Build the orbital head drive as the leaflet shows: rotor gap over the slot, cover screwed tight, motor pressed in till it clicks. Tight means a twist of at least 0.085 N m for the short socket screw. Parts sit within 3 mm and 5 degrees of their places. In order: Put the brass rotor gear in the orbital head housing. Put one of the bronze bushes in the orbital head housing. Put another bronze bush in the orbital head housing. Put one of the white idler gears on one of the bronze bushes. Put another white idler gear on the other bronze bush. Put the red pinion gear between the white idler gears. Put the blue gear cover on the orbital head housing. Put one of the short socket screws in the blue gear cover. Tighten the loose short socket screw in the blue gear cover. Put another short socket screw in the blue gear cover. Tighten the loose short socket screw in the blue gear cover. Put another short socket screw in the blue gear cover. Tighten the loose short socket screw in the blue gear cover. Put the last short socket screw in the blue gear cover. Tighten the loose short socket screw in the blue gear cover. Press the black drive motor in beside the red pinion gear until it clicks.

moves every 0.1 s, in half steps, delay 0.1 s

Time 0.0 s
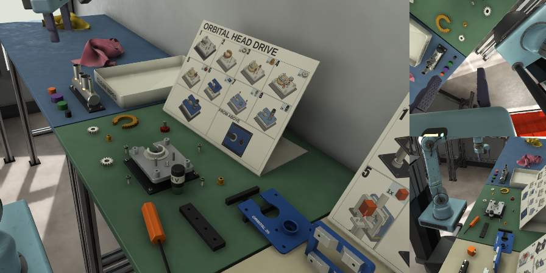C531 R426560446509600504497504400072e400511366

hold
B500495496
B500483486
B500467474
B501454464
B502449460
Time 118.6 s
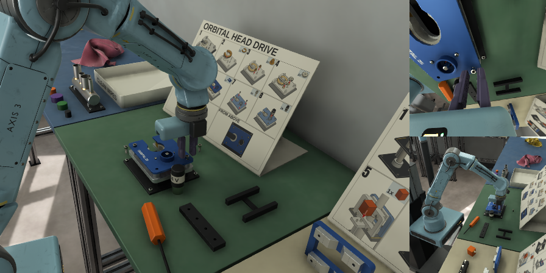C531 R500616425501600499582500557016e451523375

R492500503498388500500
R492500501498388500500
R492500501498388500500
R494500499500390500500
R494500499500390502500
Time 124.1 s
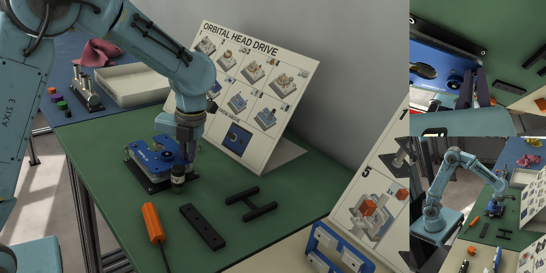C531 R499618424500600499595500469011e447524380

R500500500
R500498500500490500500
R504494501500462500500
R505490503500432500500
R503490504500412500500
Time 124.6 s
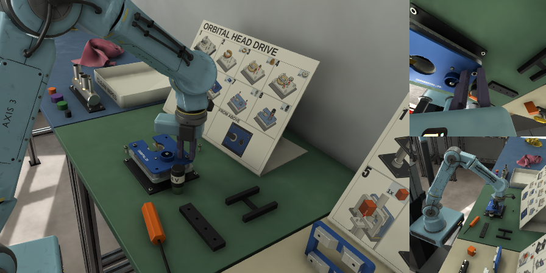C531 R500617424500600499599500488016e447524379

R501492506500398500500
R499496506498390500500
R497500507498388500500
R495500507498384500500
R495500505498388500500
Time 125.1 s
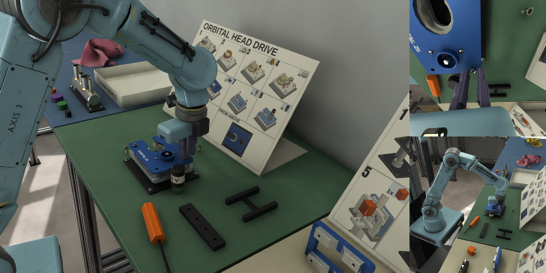C531 R500616426501600499565500576016e451523375

R492500503498388500500
R492500501498388500500
R494500499500392500500
R493500497500394502500
R493500495498394500500
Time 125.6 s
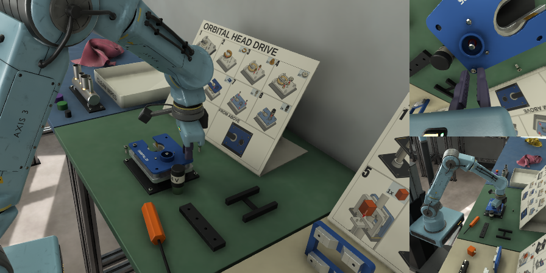C531 R498616426501600499466501594016e455523371

R493500497498392500500
R495500495500392500500
R497500492500390500500
R499500492500390500500
R499500494498392500500
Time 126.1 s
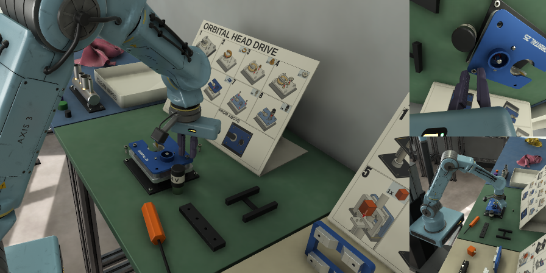C531 R497616425501600499402501520016e458523367

R501500494498394500500
R501500494500390500500
R505500493500392502500e526506476
R505500495500390500500
R508502497500392500500
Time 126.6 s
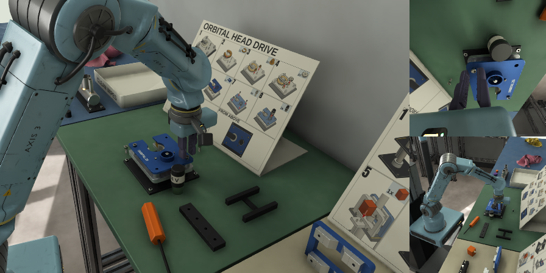C531 R497616423501600500431500427016e464524361

R506504497500392500500
R508506497498398502500
R506510499498408500500
R505510503500432500500
R501506504500466500500
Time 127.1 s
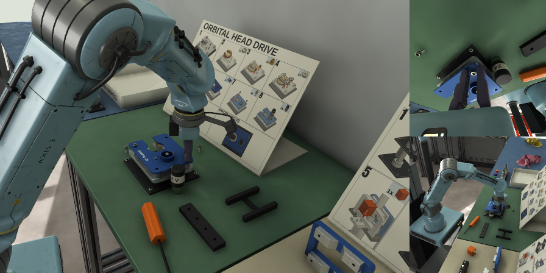C531 R499617423501600499517499401016e471527357

R499502504500490500485
hold
hold
hold
hold
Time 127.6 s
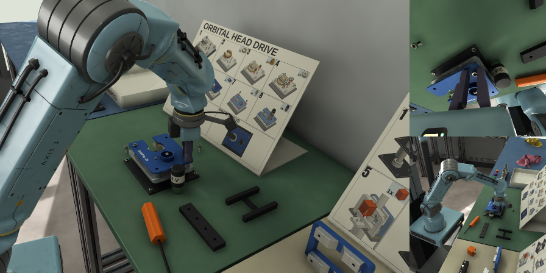C531 R499618423501600500526499403015e472527357

hold
hold
hold
R500500500500512500500
R500500498500540500500
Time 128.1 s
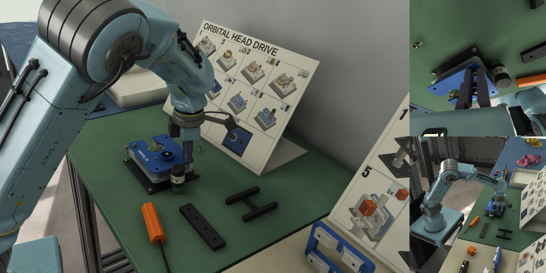C531 R499618423501600500525499403009e472527357

R498500498500570500500
R496500501500592500500
R496500501502606500500
R496500501502608500500
R496500503500608500500
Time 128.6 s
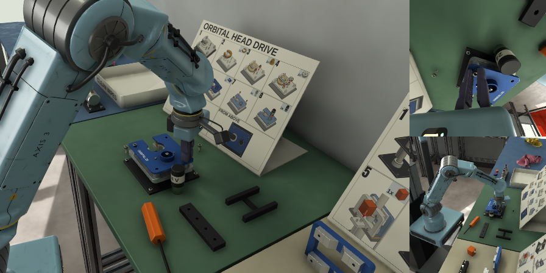C531 R498618423501600500450500413009e468525360

R498500502500608500500
R498500502500608498500
R499500504500610498500
R499500504500610500500
R501500504500610500500
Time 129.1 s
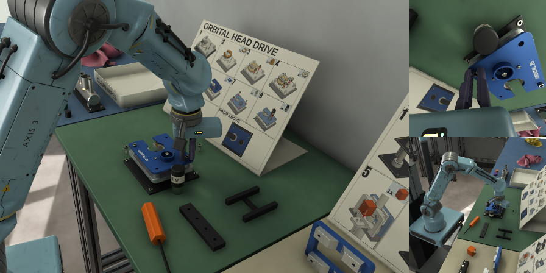C531 R497618424501600500400501497009e461524365

R501500504500608500500
R503500504500608500500
R503500504500608500500
R503500504500608500500
R504500501502610500500
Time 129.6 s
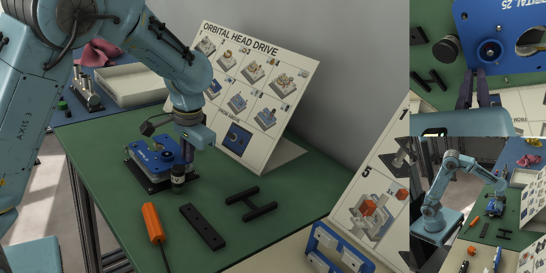C531 R498618425501600499446501584009e457523370

R504500501502608500500
R504500501500610500500
R504498499500608500500e490502512
R504498499502612500500
R504498497502612500500
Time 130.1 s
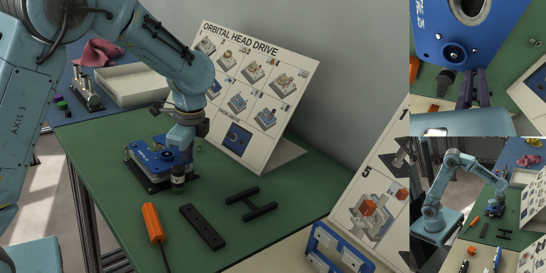C531 R499618425501600499544501590009e453523375

R504498497502612500500
R504498497500614500500
R501498496500616500500
R501498496502606498500
R501498496502588498500
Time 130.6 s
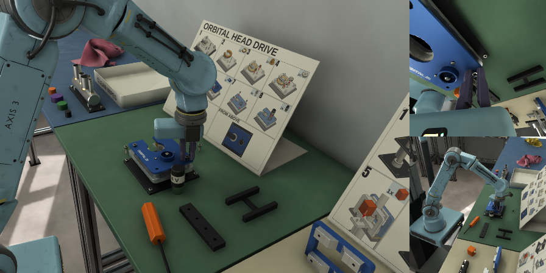C531 R499618424500600499600500506009e448524379

R500498498502562500500
R500498498500530500500
hold
hold
hold
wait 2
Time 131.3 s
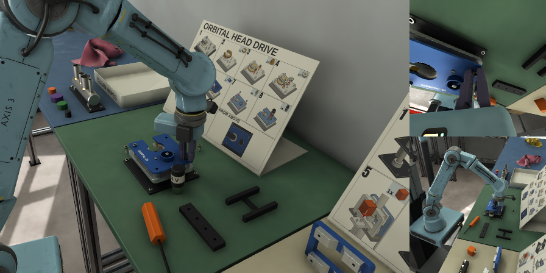C531 R499618424500600499595499469009e446524381

hold
hold
R502496498500500500510
R502496498500500500508
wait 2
R500498502500484500500
R502494502500454500500
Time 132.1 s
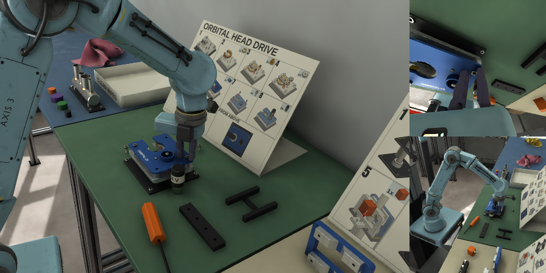C531 R500618424500600499595499469017e446524380

R505490503500426500500
R503492506500404500500
R499494508498392500500
R497498507498386500500
R495500505498388500500
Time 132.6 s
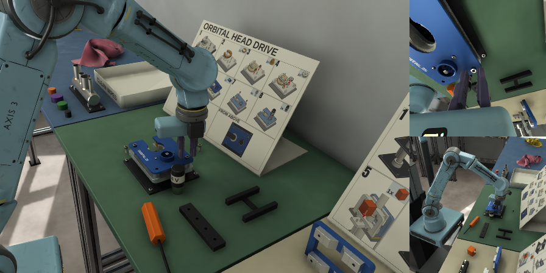C531 R500616425501600499592500540017e449523377

R495500505498388500500
R493500505498386500500
R492500503500388500500
R494500499500390500500
R494500499498388500500
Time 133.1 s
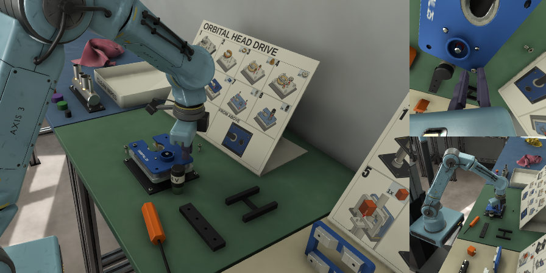C531 R499616426501600499510500600017e453523373

R494500499498390500500
R493500497498390500500
R495500495498392500500
R495500495500390500500
R497500492500394500500
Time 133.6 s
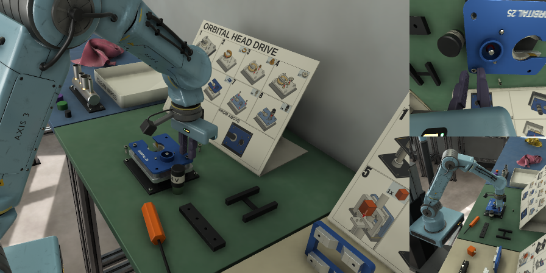C531 R497616425501600499419502559017e456523369

R499500492498394500500
R501500494498392500500
R501500494500394500500
R503498491500394502500
R503500493500394502500e527506477
